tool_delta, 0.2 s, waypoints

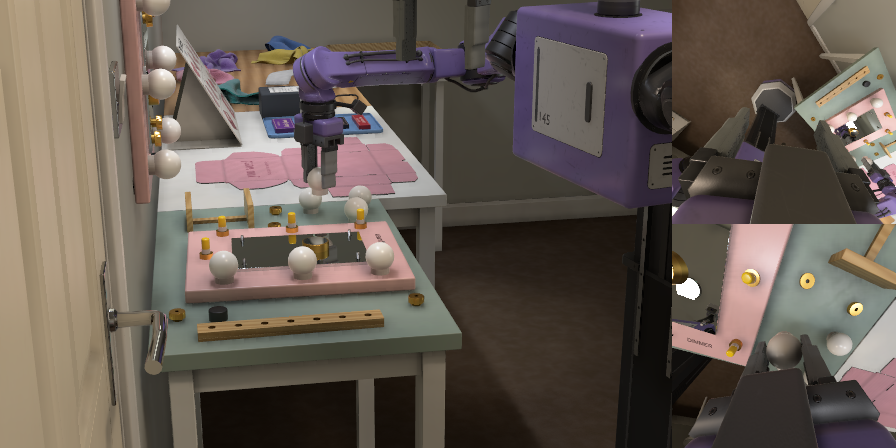R -43 557 2000, -1 100 0, -63 -1 78, 46. L 121 208 1299, 0 100 0, -73 0 68, 94. Base. Camera 662, -1 31 95, 100 2 0

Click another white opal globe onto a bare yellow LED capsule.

R490436488500499500490 L500500500500500500500 B500500500
